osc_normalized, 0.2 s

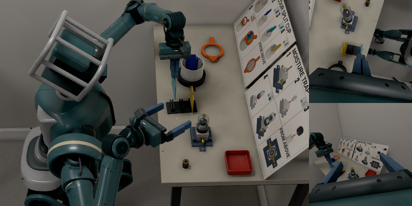R 352 -195 1219, 79 59 -12, 61 -77 20, 110. L 388 156 1040, 2 -29 -96, -100 -7 0, 2. Base. Camera 248 -1083 2274, 4 66 -75, 100 -4 1

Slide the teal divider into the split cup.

[0.000, 0.000, 0.000, 0.000, 0.000, 0.000, -1.00, 0.033, 0.062, 0.149, 0.000, 0.000, 0.146, 1.00, 0.000, 0.000, 0.000]
